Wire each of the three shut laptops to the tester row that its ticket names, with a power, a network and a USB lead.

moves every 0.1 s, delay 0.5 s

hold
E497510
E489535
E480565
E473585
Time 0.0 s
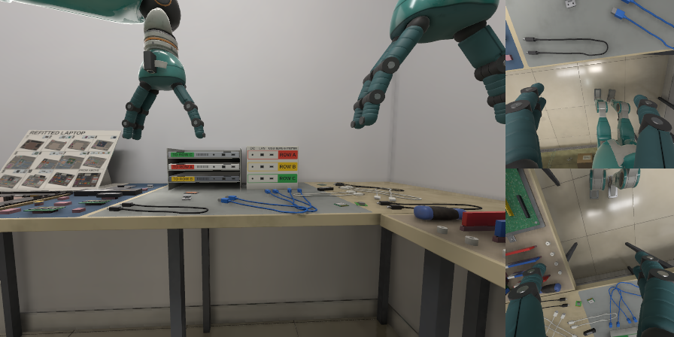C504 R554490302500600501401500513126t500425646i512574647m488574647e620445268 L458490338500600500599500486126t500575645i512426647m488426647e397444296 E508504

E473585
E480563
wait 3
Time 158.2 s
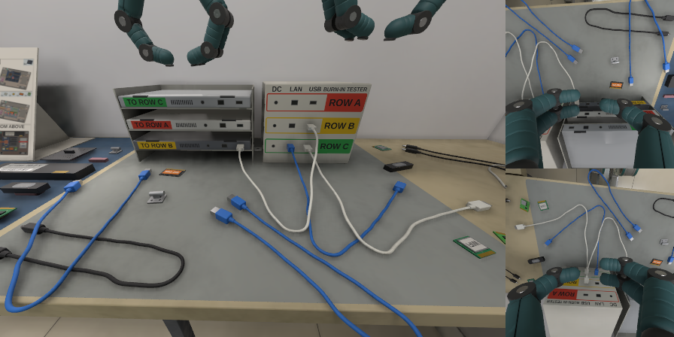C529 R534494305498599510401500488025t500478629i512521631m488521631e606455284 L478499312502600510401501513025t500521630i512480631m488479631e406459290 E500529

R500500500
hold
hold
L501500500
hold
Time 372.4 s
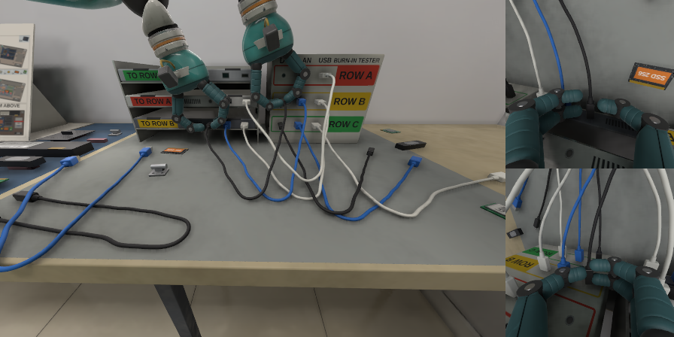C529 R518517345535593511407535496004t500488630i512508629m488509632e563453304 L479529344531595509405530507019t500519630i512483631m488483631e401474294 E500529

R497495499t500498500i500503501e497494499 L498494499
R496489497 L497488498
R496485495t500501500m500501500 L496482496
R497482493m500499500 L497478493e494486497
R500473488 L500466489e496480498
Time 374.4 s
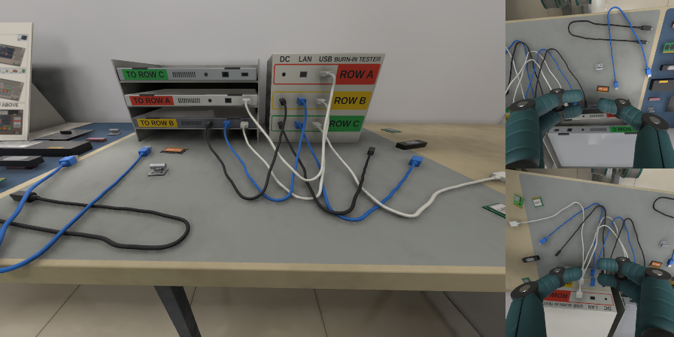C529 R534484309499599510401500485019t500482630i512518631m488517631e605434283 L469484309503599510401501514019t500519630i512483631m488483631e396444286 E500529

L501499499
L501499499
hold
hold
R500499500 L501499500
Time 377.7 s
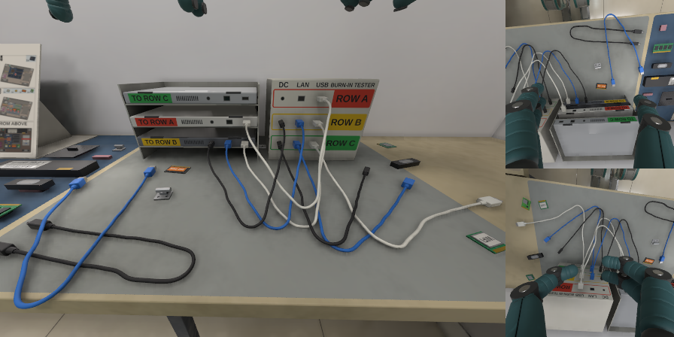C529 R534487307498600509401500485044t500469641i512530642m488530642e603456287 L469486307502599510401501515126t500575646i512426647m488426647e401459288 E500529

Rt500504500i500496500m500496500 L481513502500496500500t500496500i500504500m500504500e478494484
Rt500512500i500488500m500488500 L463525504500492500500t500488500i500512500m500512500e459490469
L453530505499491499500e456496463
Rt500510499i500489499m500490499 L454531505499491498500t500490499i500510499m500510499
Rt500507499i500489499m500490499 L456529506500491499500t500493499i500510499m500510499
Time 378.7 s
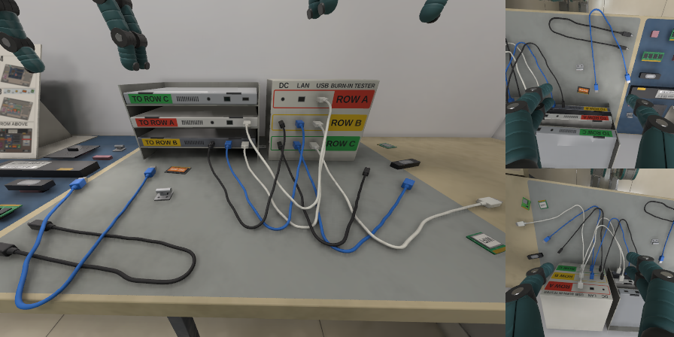C529 R534487307498600509401500485104t500438646i512559647m488561647e604455286 L450500309503600509400502501105t500562646i512439647m488439647e384458274 E500529

Rt500509500i500488500m500488500 L469539506500495500500t500492500i500512500m500512500
Rt500509500i500488500m500488500 L478543506500497500500t500491500i500512500m500512500
Rt500509500i500488500m500488500 L487538505t500491500i500512500m500512500
Rt500509500i500488500m500488500 L493528504t500491500i500512500m500512500
Rt500511500i500495500m500490500 L497515502t500489500i500512500m500512500
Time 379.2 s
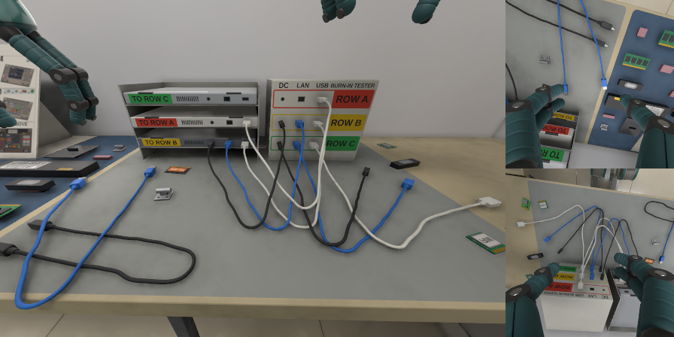C529 R534487307498600509401500485078t500448646i512542646m488543647e604456286 L427517312502599510401504484079t500553646i512457647m488456647e372461257 E500529

Rt500512500i500495500m500495500 Lt500488500i500505500m500506500
Rt500512500i500497500m500496500 Lt500488500i500505500m500505500
Rt500509500i500499500m500499500 Lt500488500m500503500
Rt500508498i500492498m500492498 Lt500497499i500504499m500504499
Rt500503500i500499500m500499500 Lt500486495i500512496m500513496
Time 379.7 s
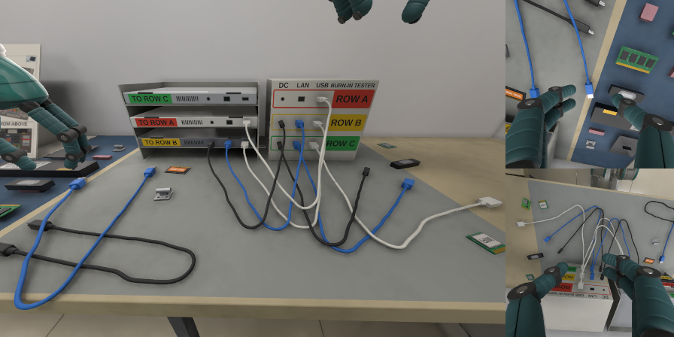C529 R534487307498600509401500485048t500461646i512525647m488526647e604456286 L418535315502600510402504480049t500540646i512474647m488473647e369466253 E500529

Rt500509497i500493498m500493498 Lt500497500i500501500m500501500
R496501500t500520493i500487496m500487496 Lt500486496i500509497m500509497
R478508503500499500500t500501501i500502501m500503501e486491507 Lt500502502i500494502m500494502
R458515506500497500500i500506502m500506502e471483513
R448518507500496500500e459490518
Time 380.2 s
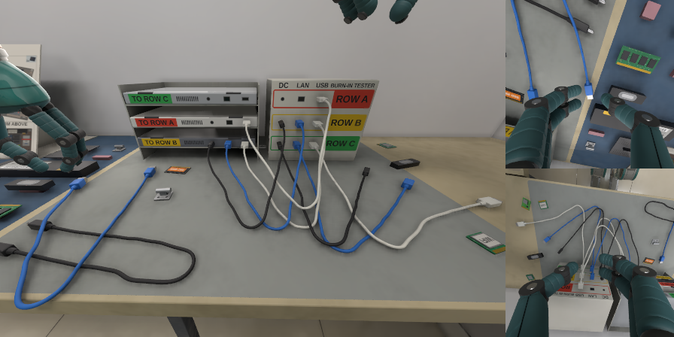C529 R534487307498600509401500485027t500476645i512519646m488519646e603456286 L418536315502599510402504480027t500525645i512481646m488481646e369467253 E500529

R447519507501496500500t500495501e455501519 Lt500502501i500497501
R447520507501496500500
R447519507500497500500
R447518507500497501500
R447519507501496501500
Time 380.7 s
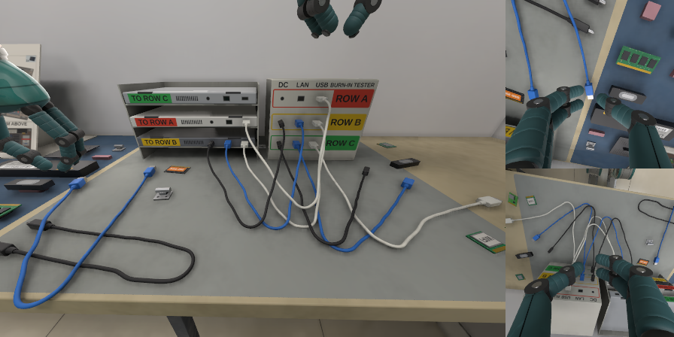C529 R522491309498600509402500483020t500481645i512518646m488518646e597452290 L418535315502599510402504480020t500519645i512482646m488482646e369466253 E500529

R448520507501496501500
R449520508500496501500
R452524512500496501500
R454527516501496502500e457512495
R456530518500496503500e458518492
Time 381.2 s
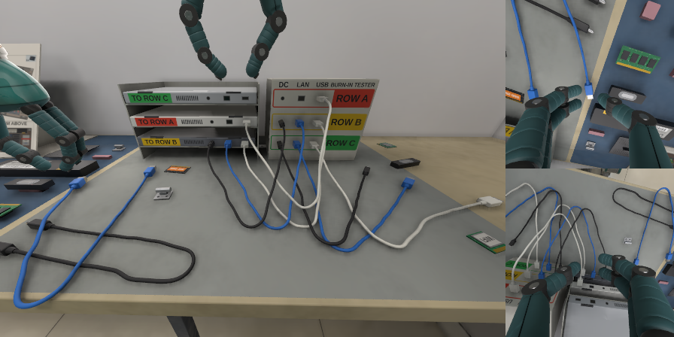C529 R494501313498600509403500476026t500478645i512521647m488520647e571455298 L418535315502599510402504480023t500520645i512481647m488481647e369466253 E500529

R458532519500496503500
R462536518500497503500
R467538516501497502500
R475534513
R485525509
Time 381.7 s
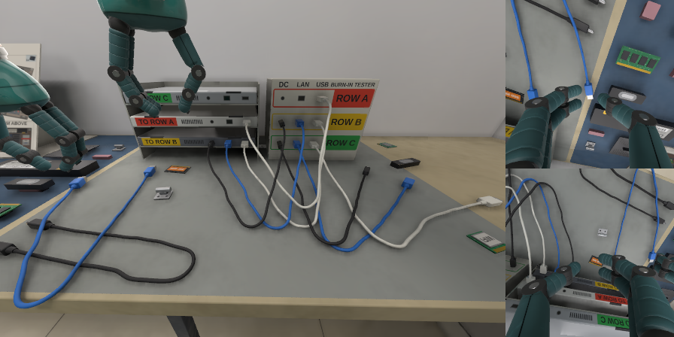C529 R467514319496600508405499469026t500478645i512521647m488520647e545461298 L418535315502599510402504480023t500520645i512481647m488481647e369466253 E500529

R493514505
hold
hold
hold
hold
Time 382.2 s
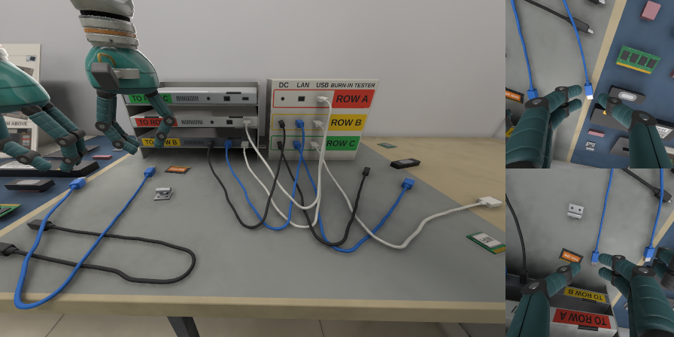C529 R450532327493599508407497465026t500478645i512521647m488520647e523472290 L418535315502599510402504480023t500520645i512481647m488481647e369466253 E500529

hold
L499500501
hold
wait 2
L502508500
L504515500500499500500
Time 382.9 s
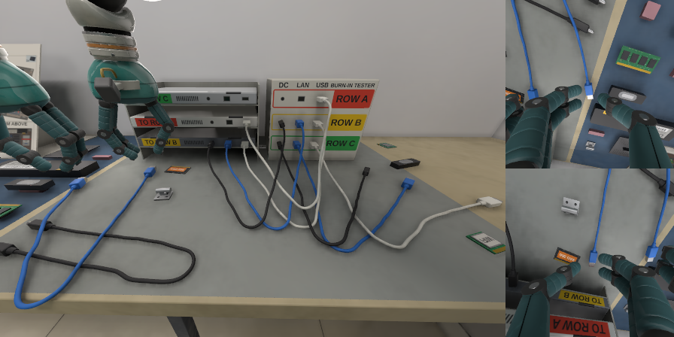C529 R449535328493599508407496465026t500478645i512521647m488520647e520474288 L418535315502599510402504480023t500520645i512481647m488481647e369466253 E500529

L504517500
L502515500501499499500
L501514500
L500512500500500500500
L500510500
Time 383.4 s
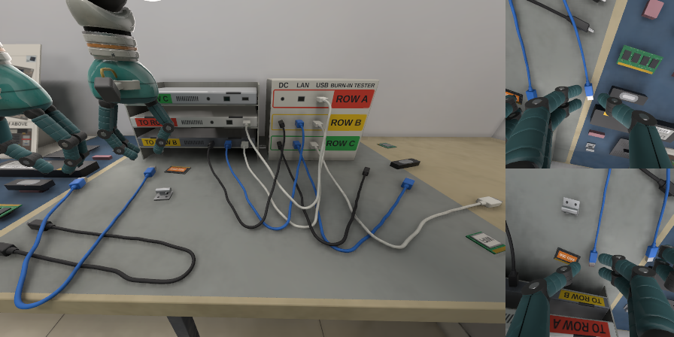C529 R449535328493599508407496465026t500478645i512521647m488520647e520474288 L418538315502599510402504480023t500520645i512481647m488481647e369467253 E500529

L500509500
L500507500
L500505500
hold
Lt500501501
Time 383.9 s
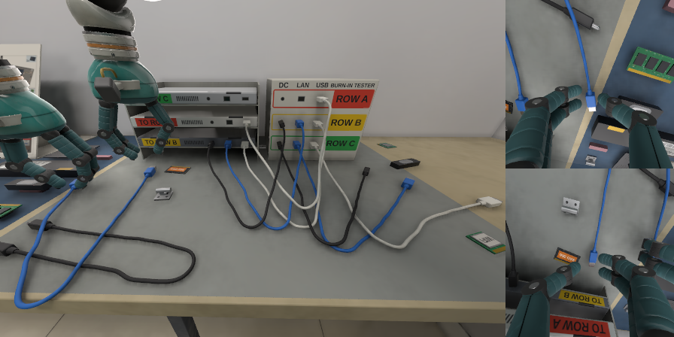C529 R449535328493599508407496465026t500478645i512521647m488520647e520474288 L419545316503599510402505479023t500520645i512481647m488481647e370471254 E500529

hold
hold
Lt500497501i500505500m500505500
Lt500496501
Lm500505500
Lt500495500i500505500m500506500
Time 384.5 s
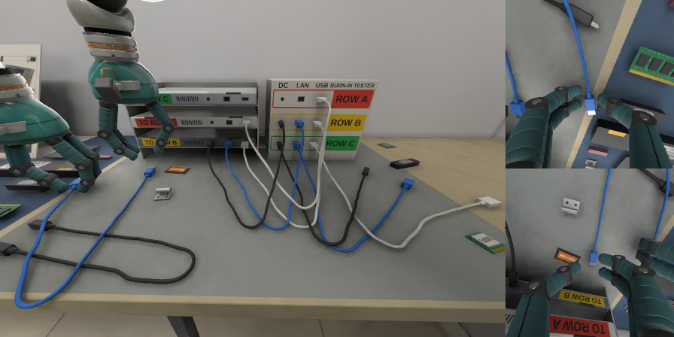C529 R449535328493599508407496465026t500478645i512521647m488520647e520474289 L419547316502599510402504479022t500520645i512480647m488481647e370472255 E500529

Lt500495500i500505500m500505500
Lt500495500i500505500m500506500
Lt500497500i500505500m500503500
Lt500500499i500505500m500501500
Li500506500m500500499
hold
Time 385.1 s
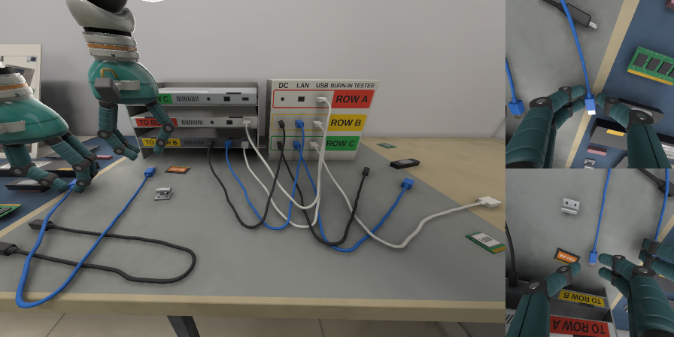C529 R449535328493599508407496465026t500478645i512521647m488520647e520474289 L419546316501599510402504479014t500517646i512486647m488487647e370472255 E500529

Lt500499500i500506500
Li500501500m500501500
Lt500495498i500504498m500505498
Lt500489496i500508496m500509497
Lt500487495i500510496m500511496
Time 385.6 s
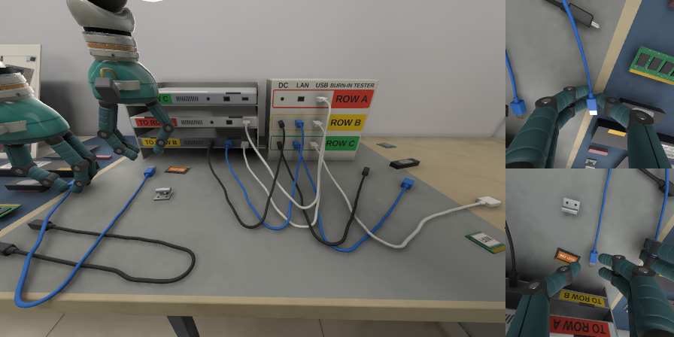C529 R449535328493599508407496465026t500478645i512521647m488520647e520474289 L419546316502599510402504479011t500518645i512492647m488489647e370472255 E500529

Li500510496
hold
hold
R496509500499501501500
R493516500
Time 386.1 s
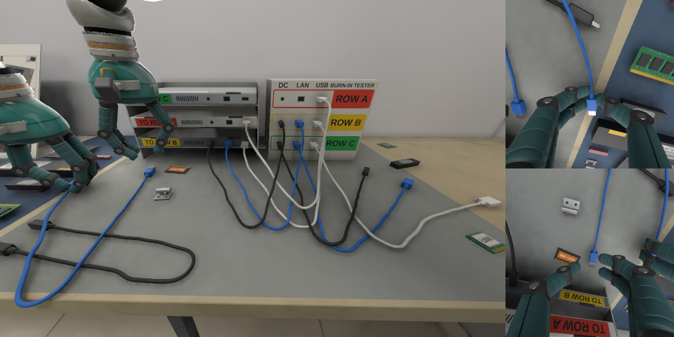C529 R449535328493599508407496465026t500478645i512521647m488520647e520474289 L419547316502599510402505479008t500517645i512493646m488490646e370472255 E500529

R493519500
R495517500
R497515500
R499513501
R499512501
R499511500
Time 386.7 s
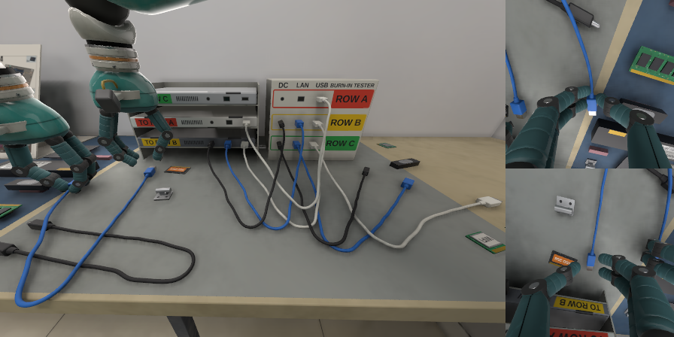C529 R447539327492599507406495466026t500478645i512521647m488520647e518476287 L419547316502599510402505479007t500517645i512494646m488491646e370472255 E500529

R500508500
R500506500
hold
R499505500t500499501
hold
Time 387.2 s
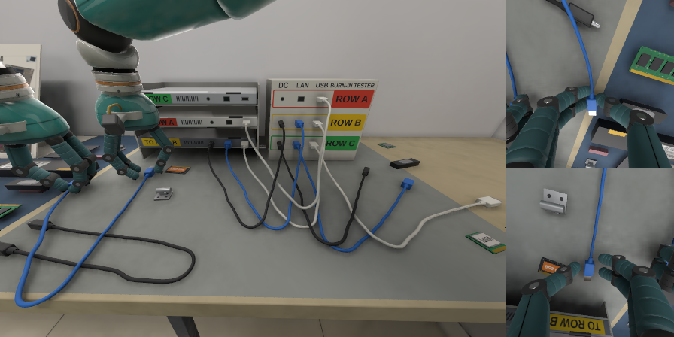C529 R446547327492599507406495466026t500478645i512521647m488520647e514480284 L419547316502599511402505479007t500517645i512494646m488491646e370472255 E500529

hold
Rt500503501i500495500m500495500
hold
Rt500503501m500495500
Rt500504500i500495500m500495500
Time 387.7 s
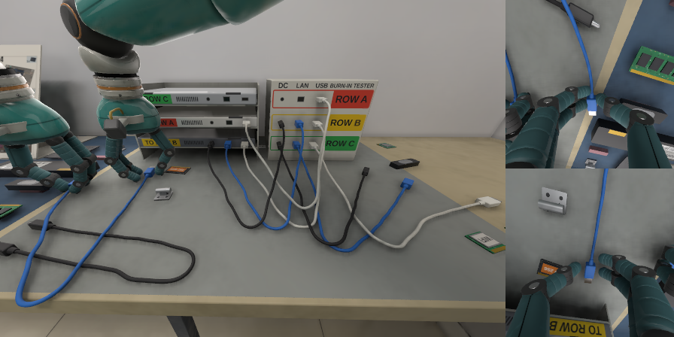C529 R447547328493599508406496466025t500479645i512521647m488520647e514481284 L419547316502599511402505479007t500517645i512494646m488491646e370473255 E500529

Rt500504500i500495500m500495500
Rt500505500i500495500m500495500
Ri500495500m500494500
Rt500504500i500495500m500494500
Rt500500501i500495500m500499500
Rt500500499i500494500m500500499
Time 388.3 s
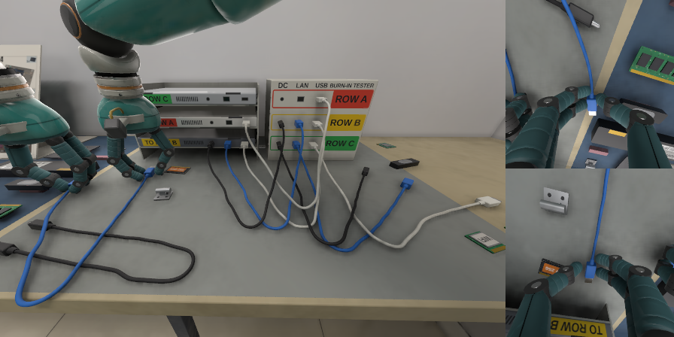C529 R447547328493599508406496466018t500481645i512516647m488515647e514480284 L419547316502599511402504479007t500517645i512494646m488491646e370473255 E500529

Rt500500499i500497500
Rt500506498i500496498m500494498
Rt500511497i500494497m500490497
Rt500515495i500491496m500487496
hold
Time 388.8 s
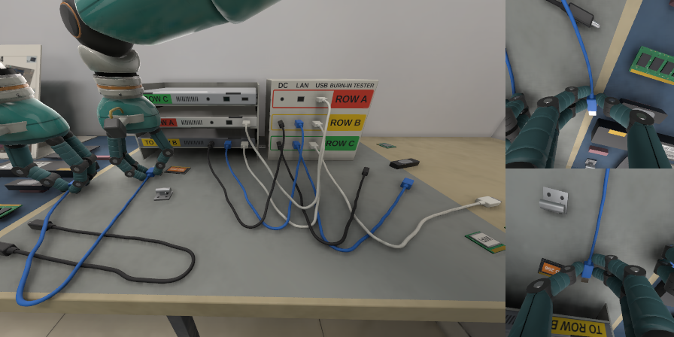C529 R447547328493599508406496466011t500483646i512511647m488510648e514480284 L419547316502599511402504479007t500517645i512494646m488491646e370473255 E500529

hold
R499499500 L500498499
R499491499 L500491499
R499483499 L500482500t500490497i500508497m500508497
R500477497t500509497i500495498m500491496 L500476498500501500500t500492497i500506497m500507497
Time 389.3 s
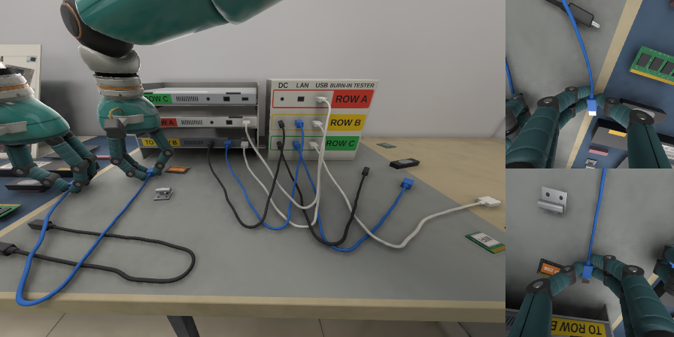C529 R447547328492599508406496466008t500484645i512508646m488509647e514480284 L419547316502599511402504479007t500517645i512494646m488491646e370472255 E500529

R500469494 L500469496500502500500
R500462491500501500500e511478510 L501462494500504500500
R503459488500502500500e514475511 L502459492500505500500t500491497
R507459485499502500500 L504459491500504500500
R510459484499502500500 L506459490500504500500
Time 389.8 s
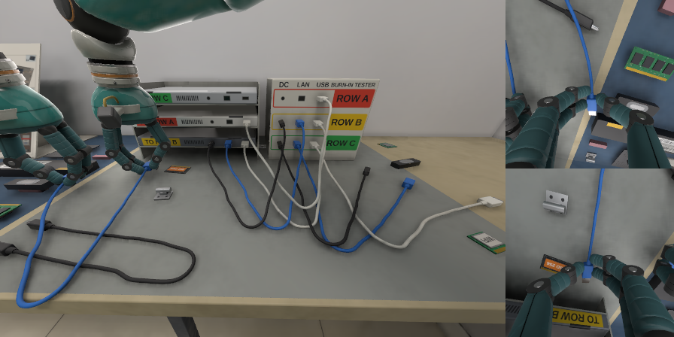C529 R446542327492599508406495466008t500484645i512508646m488509647e515479285 L419541315502599510402505479008t500517645i512494646m488490646e370470254 E500529

R513462483499503500500 L508462489499505500500
R514462482499503500500 L508461490499504500500
R515463482500503500500t500510496i500494497 L509462490499504499500
R518464483500503499500e519479505 L511463491500504499500
R521465485499503499500e521480505 L515465493500505500500
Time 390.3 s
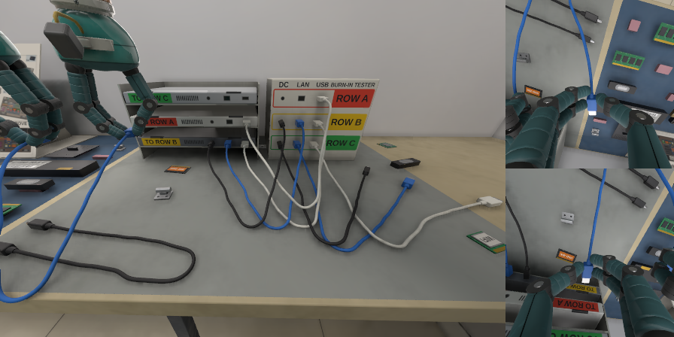C529 R448521321492599508405495468008t500484645i512508646m488509647e522468290 L420521311503599511401505486008t500517645i512493646m488490646e368461250 E500529

R528470488499502500500i500493497m500490496e526485507 L522470496499505500500e509496519
R534475491499502500500i500494497e532488507 L528475499499505500500i500507497
R537475492499502500500t500511496i500493497e534489506 L532475500500506500500
R537478492499502500500t500510496i500494497e536484503 L533478500500506500500
R539482494500503499500e538482501 L533482501499505500500
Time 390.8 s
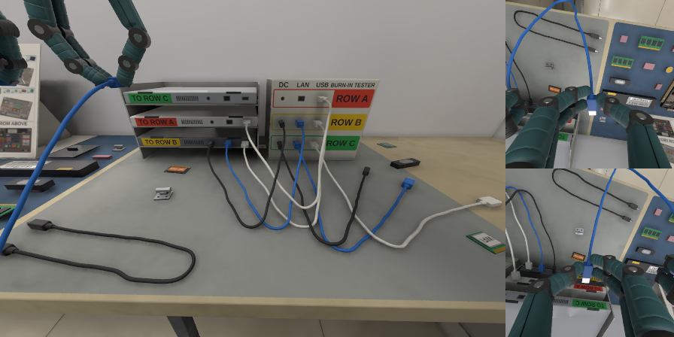C529 R457501312493599509404495473008t500484645i512508646m488509647e533458294 L425500306504599511400505494008t500517645i512493646m488490646e369455249 E500529

R540484497500503499500t500511496i500493497e537486500 L535485503500505500500
R542495501t500512495i500492496m500489495e539498501 L538495504500505500500e525499531
R544500505499502500500t500511496i500493497e541503499 L539500506500504500500e526492528
R544503507t500509497i500494498m500491496e542505497 L540502508500503500500e528494527
R544505507499502500500 L540505508500503500500e530499527
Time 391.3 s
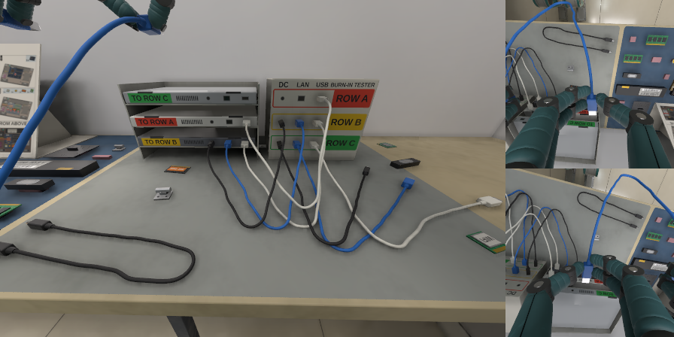C529 R475487307492599509403495477008t500484645i512508646m488509647e550450297 L441487305505599510400505505008t500517645i512494646m488490646e376454262 E500529

R543507509499502500500 L539509508500503499500
R540510511500502500500 L538511511501503499500
R536515514 L534518514501501499500
R532520517 L531525517501500498500
R530523519500499500500 L529529519501499498500
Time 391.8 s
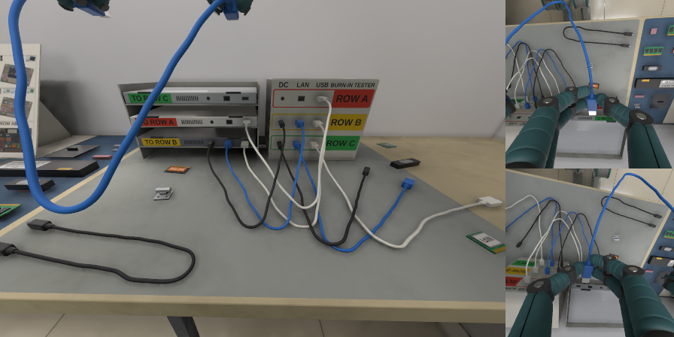C529 R498485308493599509402495481008t500484645i512508646m488509647e572447297 L461484308505599509401504512008t500517645i512494646m488490646e390451278 E500529

R528524519 L527530519502499498500
R524523518501499501500 L523534518t500489496i500508497m500508497
R517522516 L517538517t500488495i500509496m500509496
R509520515 L509543515501500499500t500489496i500508497m500508497
R503519514 L502542513t500488495i500509496m500509496
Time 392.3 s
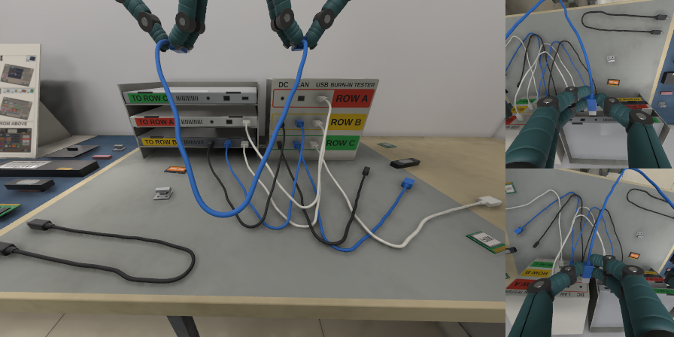C529 R518493316493599509402494483008t500484645i512508646m488509647e591454293 L480494315508599510401506515008t500517645i512494646m488490646e405455290 E500529

R500518514 L499534513t500490496i500508496
R500517513 L499523514t500492497i500507497m500507497
R500514511 L500516512
R500510509 L500510508
L500505504
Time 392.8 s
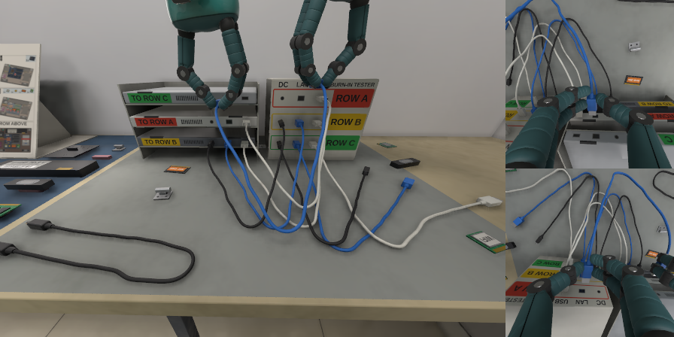C529 R527504325491599509402493482008t500484645i512508646m488509647e600461290 L490514324509599511401508514007t500517645i512493646m488490646e414466295 E500529

R500501501
hold
hold
R500500505 L500499505501500500500
R500500511499499501500e496497502 L501499510
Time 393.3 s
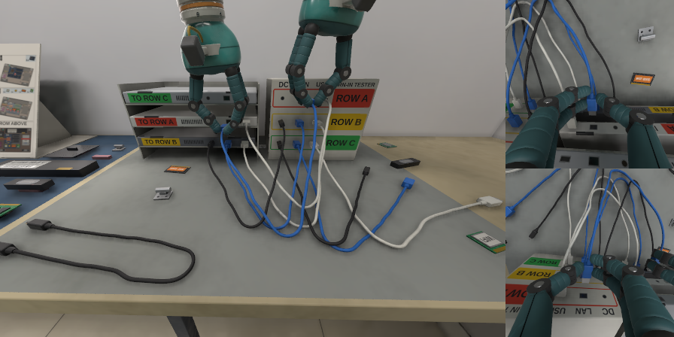C529 R527512331492599509402493482008t500484645i512508646m488509647e598466291 L490524330510599511401508514008t500517645i512494646m488490646e415473295 E500529

R500500513 L501500512501500500500
R500499512 L501500511501500499500
R500500510499500500500 L500500510
R500500508 L500500508
R500500505 L500500505
hold
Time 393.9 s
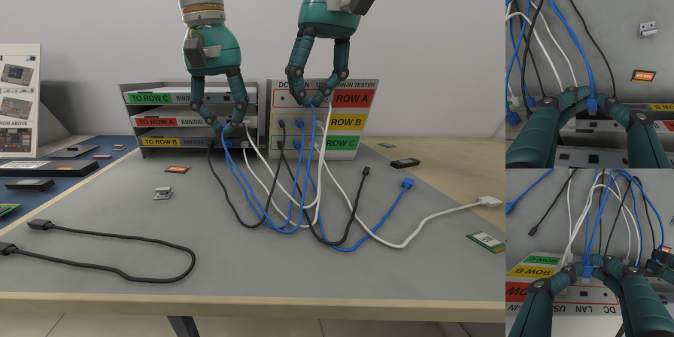C529 R528512333491599509402493481008t500484645i512508646m488509647e597465291 L490524332510599512401508514008t500517645i512494646m488490646e416473295 E500529

hold
hold
L500500500501499500500
L500499500
L500499501
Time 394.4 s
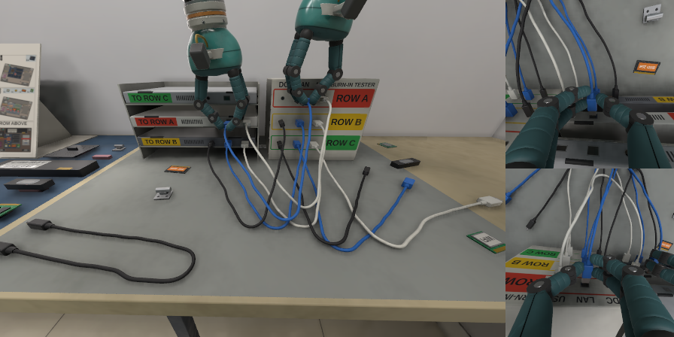C529 R528512338491599507402492481008t500484645i512508646m488509647e595465292 L490524337511599513401509514008t500517645i512494646m488490646e417473296 E500529

L500500503
L501500504
L500500504
L500500504
L500500505
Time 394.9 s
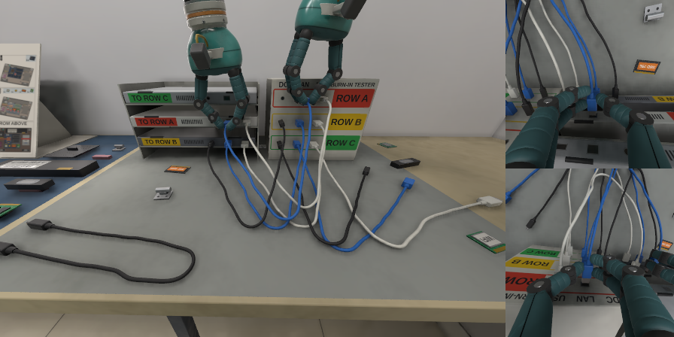C529 R527511338491599507402492481008t500484645i512508646m488509647e595465292 L490523337511598514401509513008t500517645i512494646m488490646e417473296 E500529

Lt500491497
Lt500489496i500508497m500508497
Lt500488495i500509496m500509496
Lm500510496
Lt500484493i500512494m500512494
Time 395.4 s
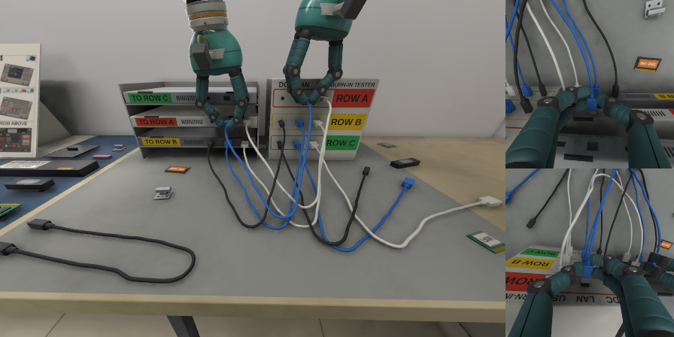C529 R528511338491599507402492481008t500484645i512508646m488509647e595465292 L490523339511598514401509513008t500517645i512494646m488490646e418473296 E500529

Lt500474487i500520490m500520490
Lt500468481i500525485m500526486
L500499504t500468481i500525485
L500499505
L500499506
L500499506
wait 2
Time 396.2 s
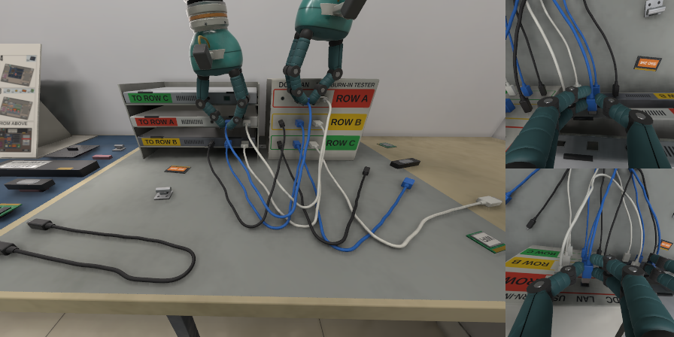C529 R528511338491599508402492481008t500484645i512508646m488509647e595465292 L490523339510599514401509513006t500515644i512494646m488491646e418473296 E500529

L500499506
L500499507
L500499508
L499499509
hold
hold
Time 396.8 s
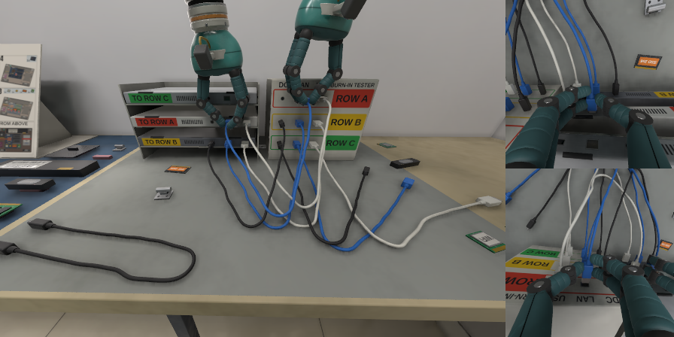C529 R528511338491599508402492481008t500484645i512508646m488509647e595465293 L490524340510599513401509513005t500515644i512494646m488491646e419473296 E500529

L500499507
hold
hold
L499497507
L499497508
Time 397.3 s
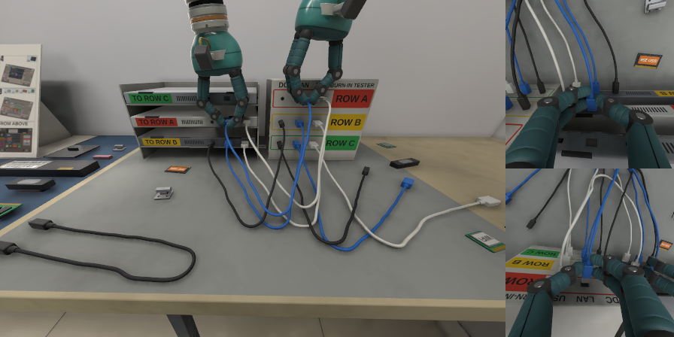C529 R528511338491599508402492481008t500484645i512508646m488509647e595465293 L490524341511599513401509513005t500515644i512494646m488491646e419473297 E500529

hold
L499499507
hold
L500500507
hold
L501500507
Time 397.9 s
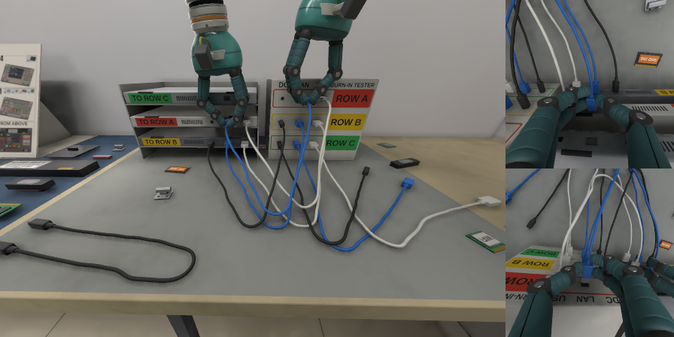C529 R528511338491599508402492481008t500484645i512508646m488509647e595465293 L490523341511599513401509514006t500515644i512494646m488491646e419473297 E500529

hold
L501498507
L500498507
hold
L499498507
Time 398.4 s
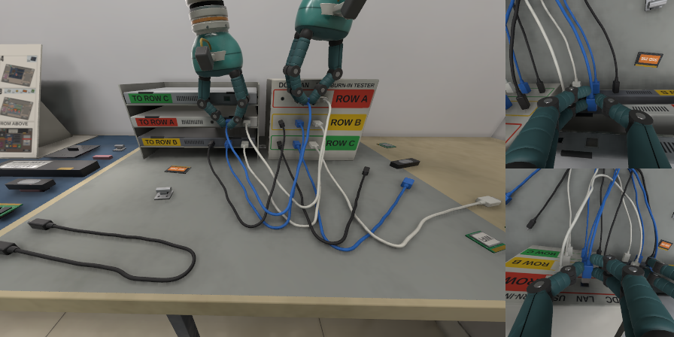C529 R528511338491599508402492481008t500484645i512508646m488509647e595465293 L490524342511599513401509513005t500515644i512494646m488491646e420474297 E500529

hold
hold
L500498508
L500498509
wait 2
R500501503 L500498505i500525486m500525486
R500501504 L500498501t500477488i500517491m500518491
R501500505 L501499501t500492497i500500498m500502498
R501500504 Lt500504501i500488500m500491500
R500500504 L501499501t500505501i500487500m500490500
R500500505 L501499501500500500500t500506501i500487501m500490500
